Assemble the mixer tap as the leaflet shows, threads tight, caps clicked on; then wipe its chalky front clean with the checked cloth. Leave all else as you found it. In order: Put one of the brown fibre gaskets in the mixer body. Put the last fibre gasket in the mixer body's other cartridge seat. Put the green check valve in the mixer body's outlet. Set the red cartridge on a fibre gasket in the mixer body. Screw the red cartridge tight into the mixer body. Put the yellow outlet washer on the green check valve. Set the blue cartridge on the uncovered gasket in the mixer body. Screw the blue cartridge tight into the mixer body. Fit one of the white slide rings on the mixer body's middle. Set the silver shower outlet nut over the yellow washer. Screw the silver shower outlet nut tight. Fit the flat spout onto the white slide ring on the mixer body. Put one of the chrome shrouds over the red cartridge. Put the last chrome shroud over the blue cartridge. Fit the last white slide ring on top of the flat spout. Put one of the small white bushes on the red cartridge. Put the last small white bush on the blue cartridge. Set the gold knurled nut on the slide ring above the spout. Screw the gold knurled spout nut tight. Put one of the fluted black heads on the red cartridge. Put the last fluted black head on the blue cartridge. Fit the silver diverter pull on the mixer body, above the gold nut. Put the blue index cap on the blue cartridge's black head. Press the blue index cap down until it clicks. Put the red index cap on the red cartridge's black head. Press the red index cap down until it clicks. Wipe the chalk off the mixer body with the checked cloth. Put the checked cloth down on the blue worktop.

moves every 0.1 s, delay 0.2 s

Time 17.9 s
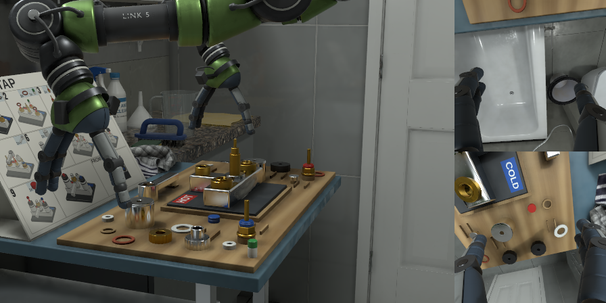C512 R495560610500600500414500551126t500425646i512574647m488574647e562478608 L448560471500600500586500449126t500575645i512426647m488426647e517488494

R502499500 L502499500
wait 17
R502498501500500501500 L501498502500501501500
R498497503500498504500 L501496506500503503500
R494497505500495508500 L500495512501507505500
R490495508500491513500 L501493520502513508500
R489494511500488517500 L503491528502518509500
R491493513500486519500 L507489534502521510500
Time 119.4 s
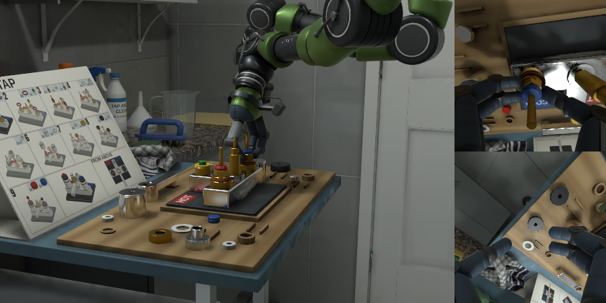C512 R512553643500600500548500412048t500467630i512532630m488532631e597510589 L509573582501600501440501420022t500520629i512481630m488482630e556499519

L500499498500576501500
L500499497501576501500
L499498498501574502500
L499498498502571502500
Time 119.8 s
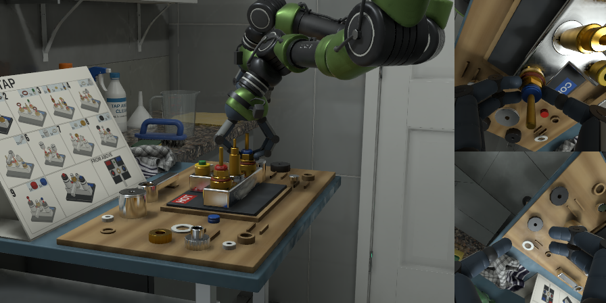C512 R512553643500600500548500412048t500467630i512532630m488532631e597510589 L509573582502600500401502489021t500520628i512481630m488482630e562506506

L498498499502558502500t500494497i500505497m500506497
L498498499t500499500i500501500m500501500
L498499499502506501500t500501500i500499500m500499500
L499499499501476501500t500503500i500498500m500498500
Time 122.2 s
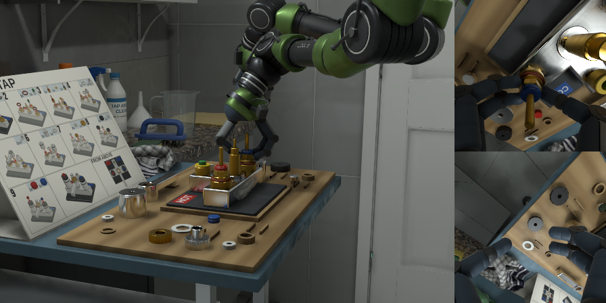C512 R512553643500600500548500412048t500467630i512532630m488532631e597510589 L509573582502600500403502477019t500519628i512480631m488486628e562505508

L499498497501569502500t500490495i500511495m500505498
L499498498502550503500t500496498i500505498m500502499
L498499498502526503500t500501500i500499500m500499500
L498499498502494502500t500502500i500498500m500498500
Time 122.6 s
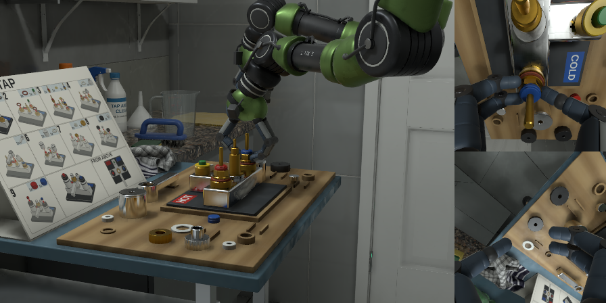C512 R512553643500600500548500412048t500467630i512532630m488532631e597510589 L509573582503600498416503554019t500519628i512480631m488486628e565509498

L499499498501467501500t500503500i500497500m500497500
L500499498500446501500t500503500i500496500m500497500
L500499499500434501500i500497500
L500498501500428502500t500501499
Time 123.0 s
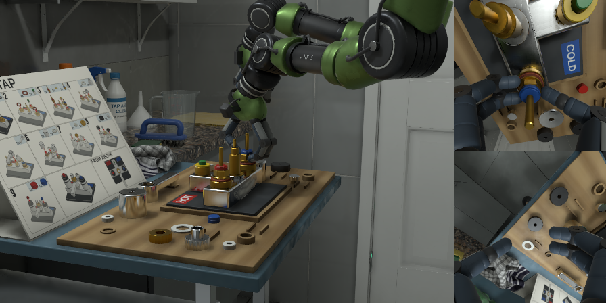C512 R512552643500600500548500412048t500467630i512532630m488532631e597510589 L509573581501600499421501562024t500522629i512478631m488484628e565509496

L499498501500425502500t500500499m500499500
L499498501500424502500m500499500
L500498500500424501500t500500501m500497501
L500498500499425501500t500497501i500506499m500503502
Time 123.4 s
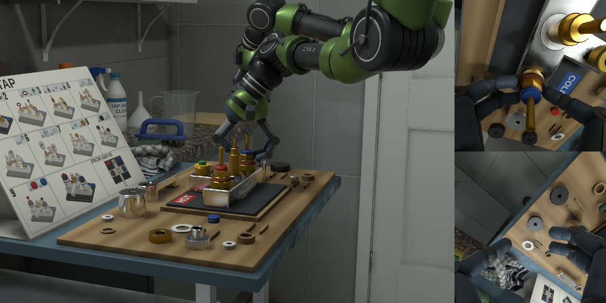C512 R512552643500600500548500412048t500467630i512532630m488532631e597510589 L509574581501600500400501491028t500524628i512476631m488482628e563506505

L500498499499425500500m500503502
L500498498498438500500t500496501
Lt500501500i500505500
L501498498499497500500t500496498i500503499m500503499
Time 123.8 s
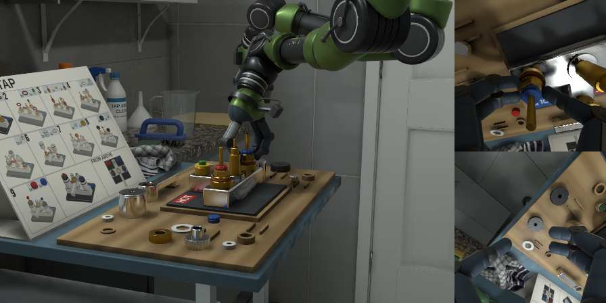C512 R512553643500600500548500412048t500467630i512532630m488532631e597510589 L509574582500600501440501420024t500522629i512479631m488482630e556500519

L502499498500531499500t500490494i500506497m500507496
L502499498500556499500t500487493i500508495m500509495
L501499497500569500500t500487493i500509495m500509495
L501499497500574501500t500488494
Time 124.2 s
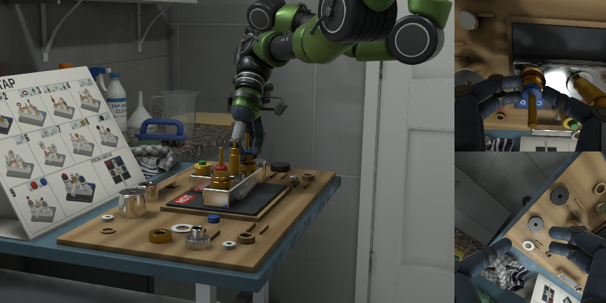C512 R512553643500600500548500412048t500467630i512532630m488532631e597510589 L508573582500600500457500410022t500521629i512481631m488483631e554497522

L501498497500576501500t500489494m500510495
L501498497500576501500i500510495
L500499497500577502500
L500498497501575502500
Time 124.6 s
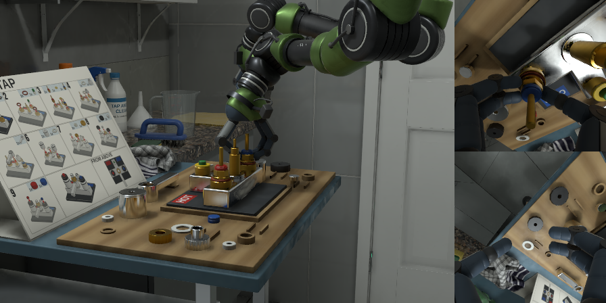C512 R512553643500600500548500412048t500467630i512532630m488532631e597510589 L509574582502600501406502465021t500520628i512481630m488483630e561504510

L499498497501572502500
L498498498502563502500
L498498498502543502500
hold
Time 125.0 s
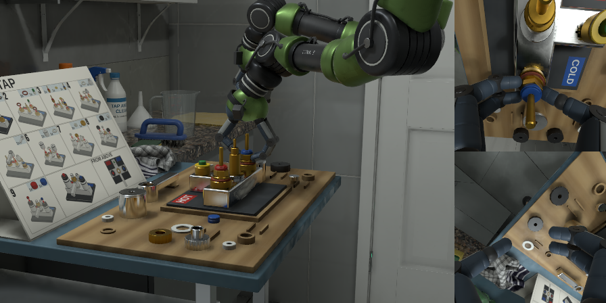C512 R512553643500600500548500412048t500467630i512532630m488532631e597510589 L509574582502600499411503545020t500520628i512481631m488483631e565509499

L497498499
hold
hold
L497498499501499501500t500491496i500509495m500509495
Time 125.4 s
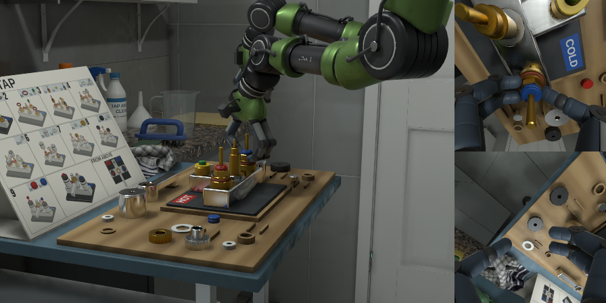C512 R512552643500600500548500412048t500467630i512532630m488532631e597510589 L509574582501600499433501574021t500520628i512481631m488483631e565509495

L497498499501494501500t500496498i500504498m500504498
L498499499501477501500t500501500i500499500m500500501
L498499499501458501500t500502500i500498500m500499500
L499499498500442501500t500503500i500497500m500497500
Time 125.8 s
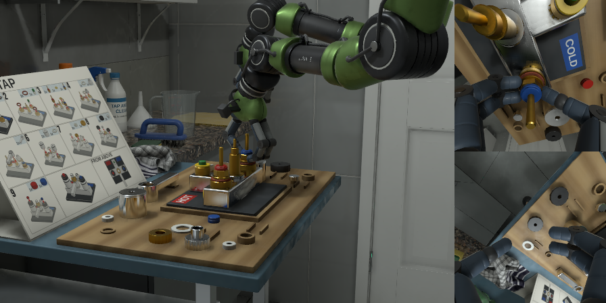C512 R512553643500600500548500412048t500467630i512532630m488532631e597510589 L509574582501600499432501573021t500520628i512480631m488482631e565509495

L499499499500432501500t500503500i500496500m500497499
L500498500500427502500
L500498501500425502500
L500498501500425502500m500497500
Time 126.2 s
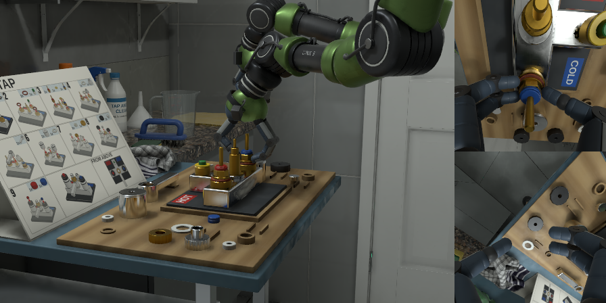C512 R512553643500600500548500412048t500467630i512532630m488532631e597510589 L509574581502600499404502528027t500523628i512478631m488480631e564508500

L500498500499425501500t500500501i500502500m500501500
L500498500499425501500t500496501i500505500m500505500
L500498499499425500500m500505500
L500497498498442500500t500501500i500505500m500505500
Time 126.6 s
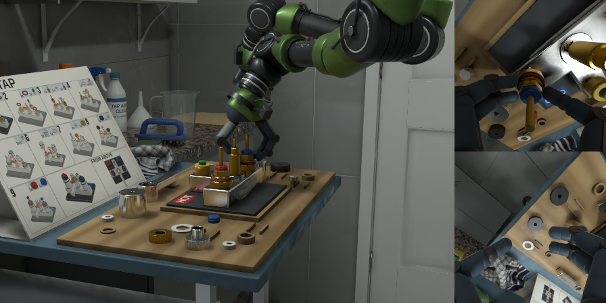C512 R512553643500600500548500412048t500467630i512532630m488532631e597510589 L509574582501600501414501448030t500524628i512476631m488478630e560503513

L501497498498468500500t500499500i500501500m500500499
L501498498499504499500t500495497i500503498m500502498
L501499498500536499500t500489494i500506496m500506496
L501499498501559499500t500487492i500509495m500509496
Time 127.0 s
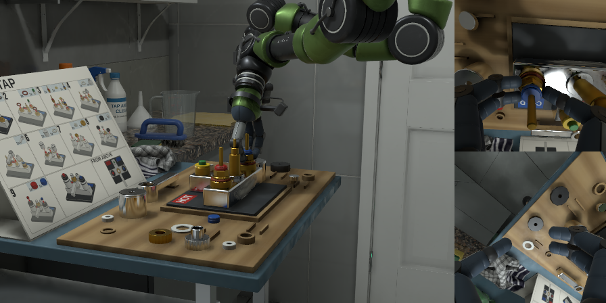C512 R512553643500600500548500412048t500467630i512532630m488532631e597510589 L508573582499600500466500406024t500523629i512481631m488483630e553496523

L501499498500570500500t500492496i500507497m500504499
L501499498500575501500t500491496i500509496m500504499
L501499498500576501500t500490495i500510495m500506498
L500499498500576501500
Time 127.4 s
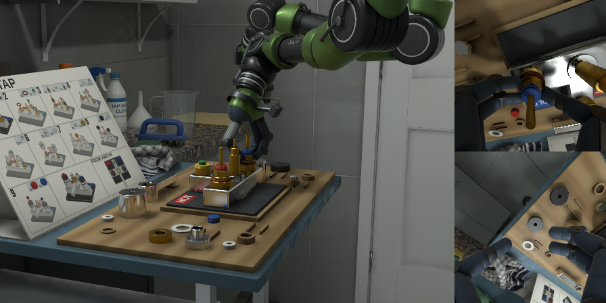C512 R512553643500600500548500412048t500467630i512532630m488532631e597510589 L509574582501600501426502433020t500519628i512480630m488485628e558501516

L500499498501576501500
L500499498501574502500t500489494i500512494m500508497
L499499498502571502500
L499498499502558502500t500494497i500507497m500504498
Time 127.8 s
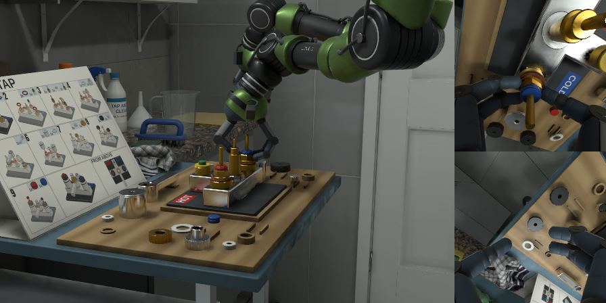C512 R512553643500600500548500412048t500467630i512532630m488532631e597510589 L509574582502600499401503510019t500519628i512481630m488485629e563507503

Lt500499500i500501500m500501500
L498499499502506502500t500501500i500498500m500499500
L499499499501476501500t500503500i500497500m500497500
L499500498501453501500t500504500i500496500m500497500
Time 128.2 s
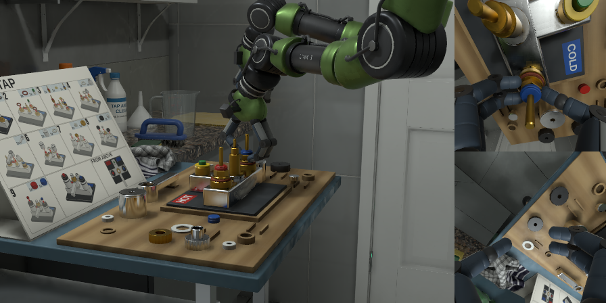C512 R512553643500600500548500412048t500467630i512532630m488532631e597510589 L509574582501600499428502570020t500520628i512480631m488485629e565509496

L500499499501438500500i500497500
L500499500501430501500m500498500
L500498501500426501500
L500498501499425502500t500499500
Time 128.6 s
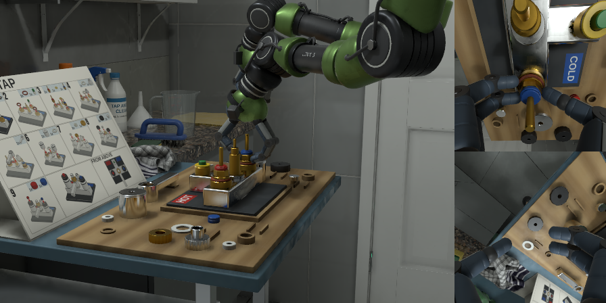C512 R512553643500600500548500412048t500467630i512532630m488532631e597510589 L509574581501600500408501539027t500523628i512477631m488482629e565509499

L500498501499425501500m500498501
L500498500499425501500t500497501i500505500m500503502
L500498499499424500500t500497501m500498502
L500498498498430500500t500501501i500505500
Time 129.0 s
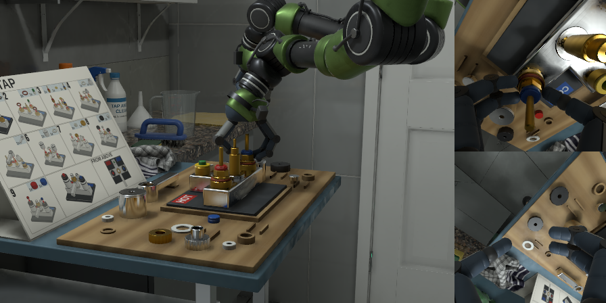C512 R512553643500600500548500412048t500467630i512532630m488532631e597510589 L509574582501600501409501459028t500523628i512476631m488480629e561504511

L501498498498452500500i500505500
L501498498498481500500t500498499i500501499m500502499
L501499498499518500500t500492497i500504498m500507498
L501499498500547499500t500488494i500507496m500510496
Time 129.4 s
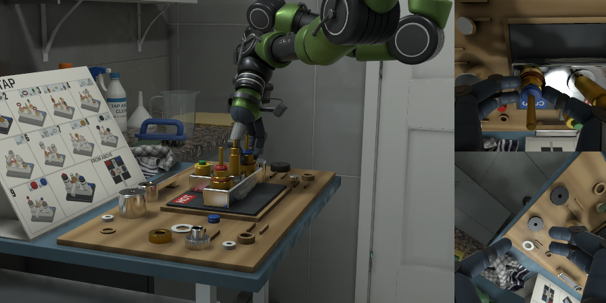C512 R512553643500600500548500412048t500467630i512532630m488532631e597510589 L508574582500600501462501408026t500523630i512481631m488479631e553497523

L501499498501565499500t500492496i500506497m500506498
L501499498500572500500t500494497i500505497m500503499
L501499498500575501500t500494497i500507497m500502499
L501499498500576501500t500492496i500508496m500503498
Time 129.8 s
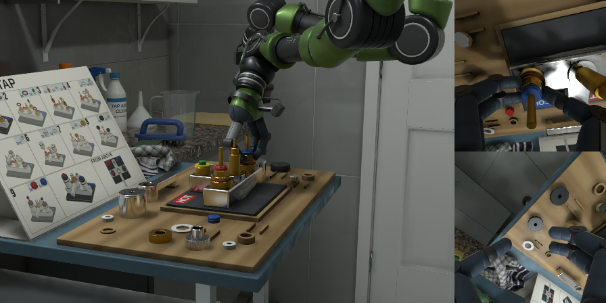C512 R512553643500600500548500412048t500467630i512532630m488532631e597510589 L509574582501600500434501425020t500520628i512481631m488484629e557500518

L501499498500576501500t500491495i500510495m500504498
L500499497501576501500t500490495i500511495m500505498
L500498497501573502500t500489494i500513494
L500498495502569502500
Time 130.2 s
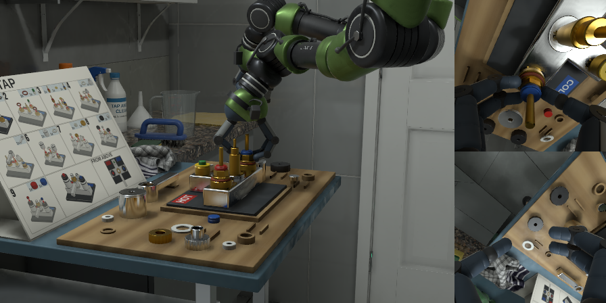C512 R512553643500600500548500412048t500467630i512532630m488532631e597510589 L509574582502600499400502497021t500520628i512480631m488485629e563506505

L498498495502551502500t500489494i500514494m500505497
L498498496503531502500t500488494
hold
L497498497
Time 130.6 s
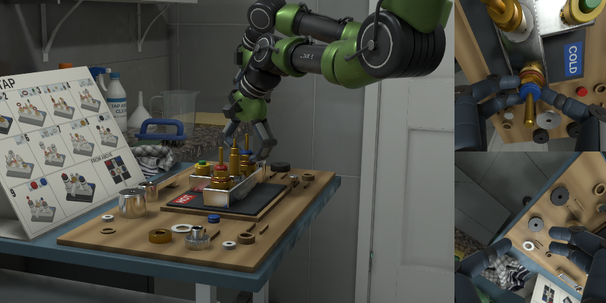C512 R512553643500600500548500412048t500467630i512532630m488532631e597510589 L509574582501600499425502566017t500518627i512479631m488488629e565509496

hold
hold
hold
L497498496500499500500t500493497i500510496m500503498
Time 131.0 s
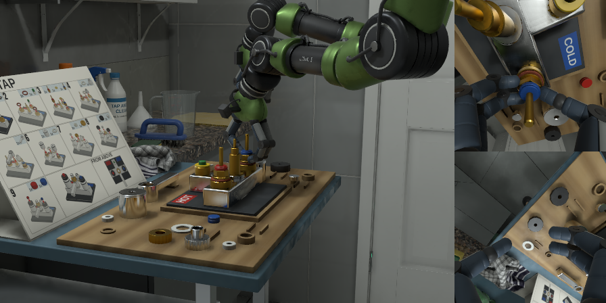C512 R512553643500600500548500412048t500467630i512532630m488532631e597510589 L509574582500600500432500574017t500517627i512478632m488489629e565509495

L498498496500494500500t500499500i500502500m500501500
L498499496500478500500t500501500i500499500m500499500
L498499496500459501500t500503500i500497500m500497500
L498499496500443501500t500504499i500496499m500496499
L499499497500432501500t500505500i500495500m500492500
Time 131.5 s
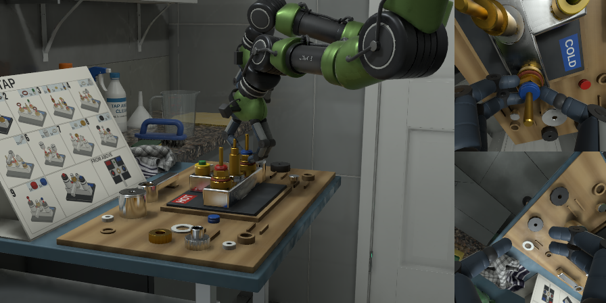C512 R512553643500600500548500412048t500467630i512532630m488532631e597510589 L509574582501600499427501569018t500518628i512478632m488488630e565509496

L499499498501427501500t500505500i500499499m500489500
L500498500500425502500t500505501i500501499m500489501
L500498501500424502500t500501501m500490501
L500498501499424501500t500500501i500502499m500498501
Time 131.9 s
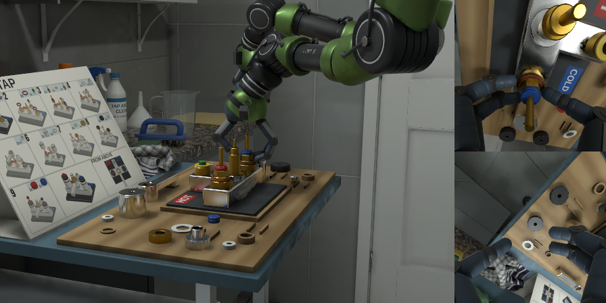C512 R512553642500600500548500412048t500467630i512532630m488532631e597510589 L509574581502600500400502508029t500524628i512474632m488481629e564507503

L500498500499425501500t500491501i500505500m500510501
L500498499499426500500t500490501i500505500
L500498498498443500500t500495500i500505500m500506500
L501498498499468499500t500502499i500505500m500504500
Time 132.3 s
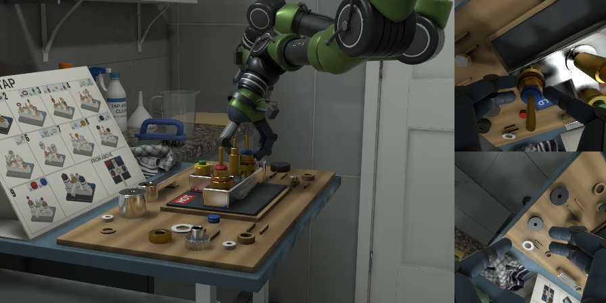C512 R512553643500600500548500412048t500467630i512532630m488532631e597510589 L509574582500600501427501431031t500524629i512477630m488476630e558501516

L502498499499504499500t500500499i500501500m500501500
L502499498500536499500t500491496i500504498m500504498
L502499498500559500500t500485493i500507496m500507496
L502499498500570500500t500483491i500510495m500510495
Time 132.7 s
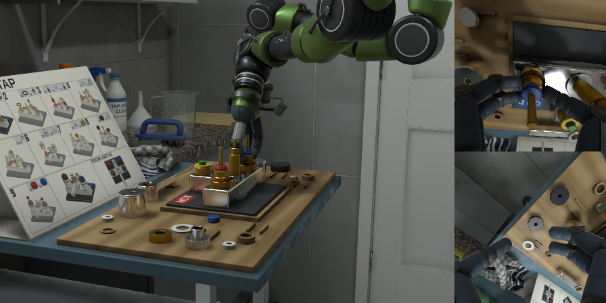C512 R512553643500600500548500412048t500467630i512532630m488532631e597510589 L508574582500600500465500406024t500522630i512481631m488483631e553496523

L501499499500575500500m500512494
L502499497499576500500t500486492i500512494m500511494
L503499495500577501500i500513494m500508495
L503499493500577502500t500489494i500514493
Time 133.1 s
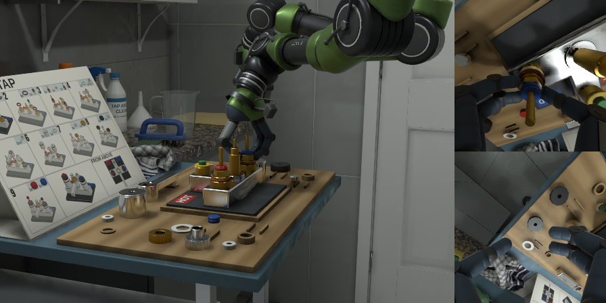C512 R512553643500600500548500412048t500467630i512532630m488532631e597510589 L508574582501600501414501449019t500518629i512479631m488485631e559503514

L503499494501575502500t500488493i500514494
L502499494501572502500m500500499
L500499494502560502500t500488494m500500501
L498499493502539502500m500498501
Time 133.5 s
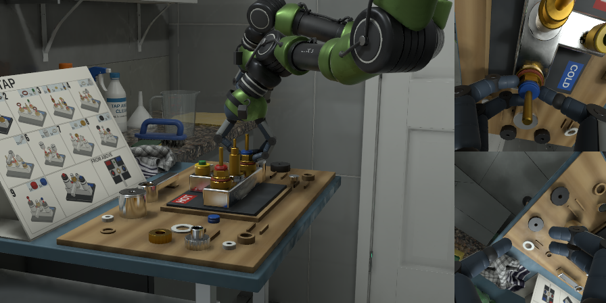C512 R512553643500600500548500412048t500467630i512532630m488532631e598510589 L509574583502600499405502530014t500517628i512478632m488493626e564508501

L497499493t500490495i500514494m500496502
Lt500492496i500513494
Lt500493497i500512495m500493503
L497499493501502500500t500494497
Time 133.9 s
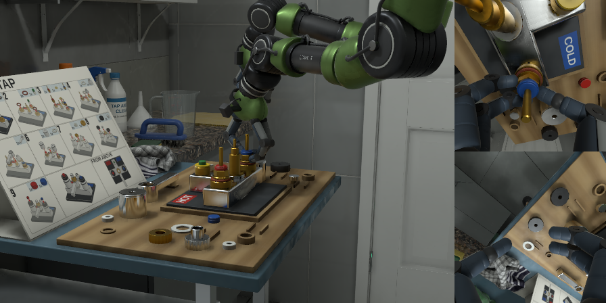C512 R513553643500600500548500412048t500467630i512532630m488532631e597510589 L510574583500600499431501572012t500515628i512476632m488496625e565509496

Lt500495498i500511496m500492503
hold
R500499497 Lt500496499i500508497m500494503
R495504496500498500500 L497500493501502500500t500498499i500503499m500500501
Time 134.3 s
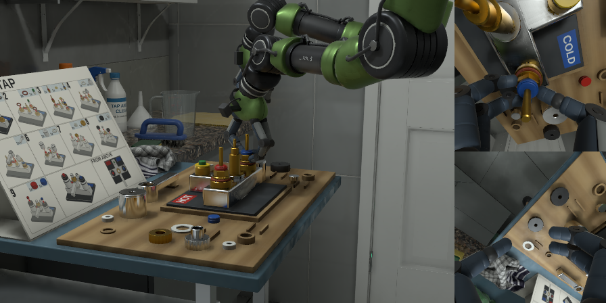C512 R512553643500600500548500412048t500467630i512532630m488532631e597510589 L510573583500600500432501574012t500515628i512476633m488496626e565509496

R489511494498496499500 Lt500500499i500499500m500501500
R480521491497492498500 L497500492500502500500t500502500i500498500m500499500
R471529488495489497500 L496499493t500503500i500496500m500497500
R464537486494486496500 L496491493t500503500i500494500m500495500
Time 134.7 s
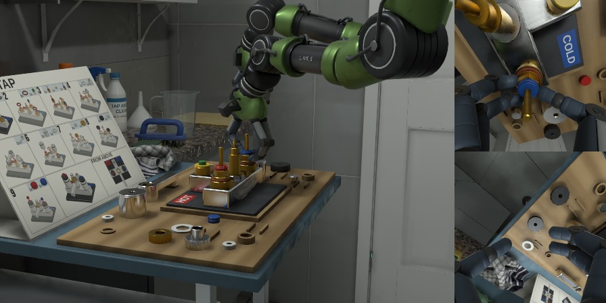C512 R511554642500600499550499413048t500467630i512532630m488532631e596510589 L510573583500600500433500574014t500517629i512476633m488494626e565509495

R460540485493485496500 L496481492i500498499m500489501
R460542484492484496500 L494469484500498500500t500510500i500492501m500476502
R460541484492484497500 L491459474500495500500t500512501i500492503m500474502
R465537485492486498500 L490460462501490500500i500495500m500477501
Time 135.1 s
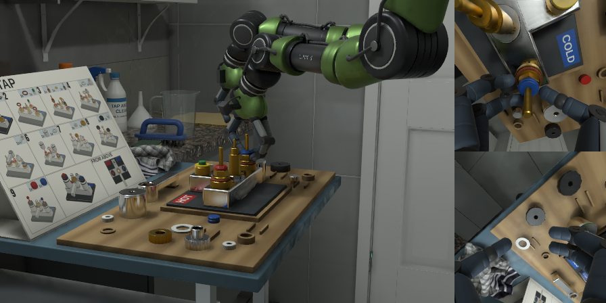C512 R501565639506600493561491421048t500467630i512532630m488532631e587507593 L510572583500600500434500575021t500520629i512472633m488492627e565509495

R470532488493488499500 L488467451501486500500i500501497m500491501
R478525492495491500500 L487477443500484500500m500499501
R484518494496493500500 L485483438500482500500t500501500m500503501
R491510496 L484490436499481500500m500503501
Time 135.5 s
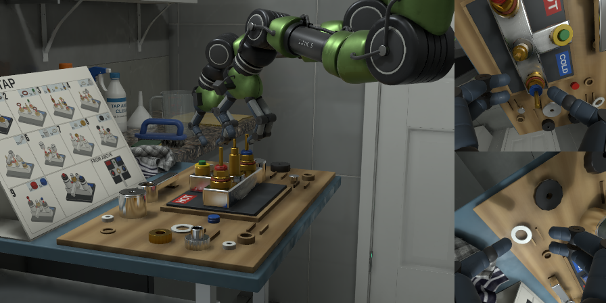C512 R489578634511598486572482433048t500467630i512532630m488532631e573501598 L506560572500600500427500569049t500531630i512466633m488465629e568511489

L483495434499481500500
L483504434499481500500
L484511435499482500500
L485519437499482500500
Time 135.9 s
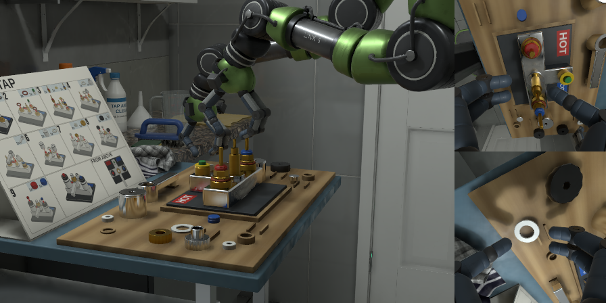C512 R485583633513598483576479438048t500467630i512532630m488532631e567497600 L501556553500600500415500553047t500532630i512468631m488468630e574512480

L485524439500482501500
L485527440500482501500
L485528440499483501500
L485528440499483500500
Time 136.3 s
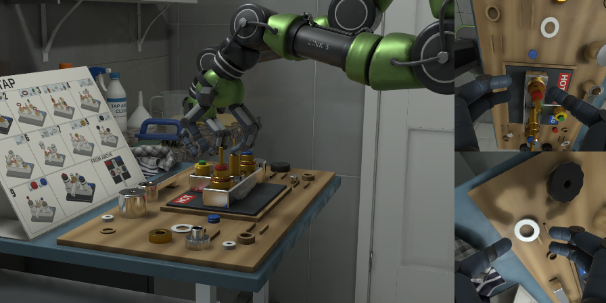C512 R484583633512598483576480438048t500467630i512532630m488532631e567497600 L495561532501600501406501534047t500532630i512468631m488468630e580512474

L485528441499483500500
L486525446499484501500
L488522453499486501500
L492517463499489501500
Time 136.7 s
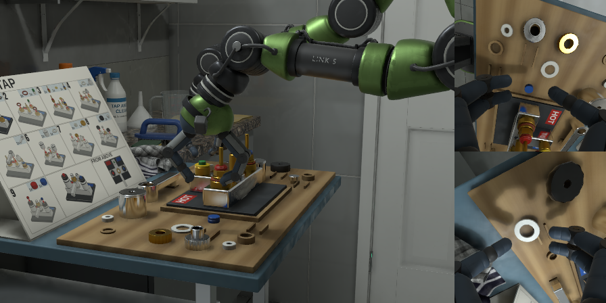C512 R484583633512598483576480438048t500467630i512532630m488532631e567497600 L490570513501600501401501516047t500532630i512468631m488469630e585511473

L494512473500492501500
L497507484
hold
hold
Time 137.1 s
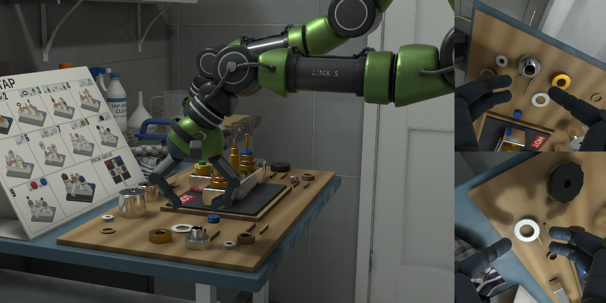C512 R484583633512598483576480438048t500467630i512532630m488532631e567497600 L486576500500600500400500502047t500532630i512468631m488469630e586511474

L501500499499500500500
hold
hold
hold
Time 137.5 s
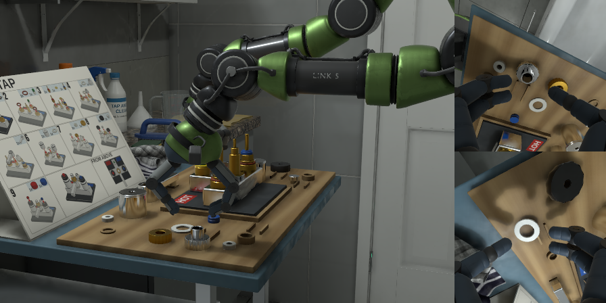C512 R484583633512598483576480438048t500467630i512532630m488532631e567497600 L486577498500600500400500500047t500532630i512468631m488469630e586511474

R501505499
R501511498499500499500
R501516498
R500516498
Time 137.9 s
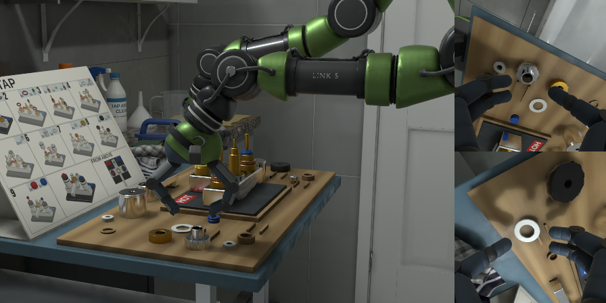C512 R484583633513598483576480438048t500467630i512532630m488532631e567497600 L486577498500600500400500500047t500532630i512468631m488469630e586511474

R500512499
R501508499t500504500i500496500m500496500
R501503499501501500500t500512500i500488500m500488500
R502502499t500512500i500488500m500488500
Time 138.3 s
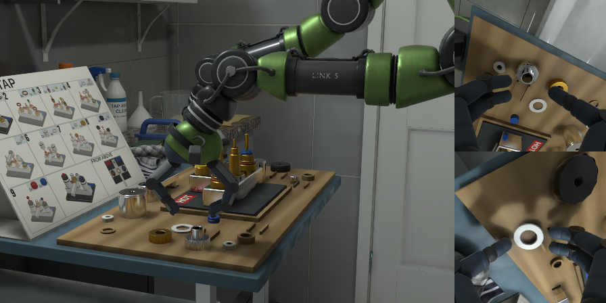C512 R484588632514597482576478439047t500468629i512532630m488532631e563494601 L486577498500600500400500500047t500532630i512468631m488469630e586511474

R503501499500501499500t500512500i500488500m500488500
R502500499t500501499i500499499m500499499
Rt500501498i500498498m500498498
R502500499t500504497i500496497m500497497
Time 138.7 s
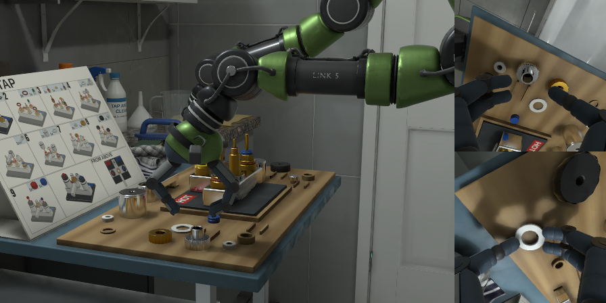C512 R484589632513598483575479438029t500478630i512523632m488523632e563494601 L486577498500600500400500500047t500532630i512468631m488469630e586511474

R502492499i500497498
R502481497500501500500t500505498i500495498m500496498
R504468487501501501500
R508460474502502501500
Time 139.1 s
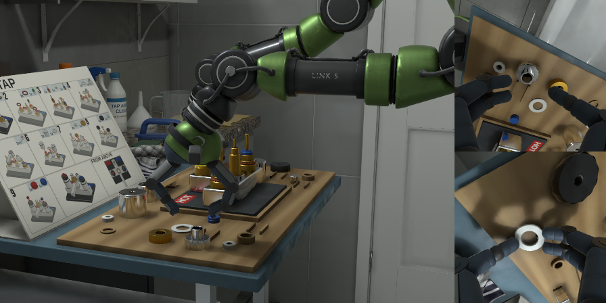C512 R485588632514597482575478438029t500477629i512523631m488523631e563494601 L486577498500600500400500500047t500532630i512468631m488469630e586511474

R513460458504503502500
R515463446505505502500
R517467438505505502500
R517469435505506503500
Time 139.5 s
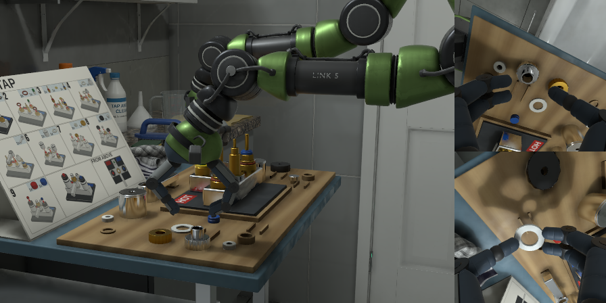C512 R487577624512598485574481435029t500477629i512523631m488523631e572501595 L486577498500600500400500500047t500532630i512468631m488469630e586511474

R518470435505506503500
R518470435505506503500
R518470435504505503500
R518470435504505503500
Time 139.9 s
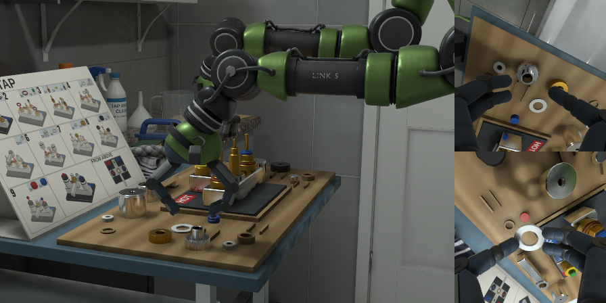C512 R492567603508599490570488430029t500477629i512523631m488523631e584507586 L486577498500600500400500500047t500532630i512468631m488469630e586511474

R518471434504505503500
R518472434504505503500
R517478436504505503500
R517486441504505503500
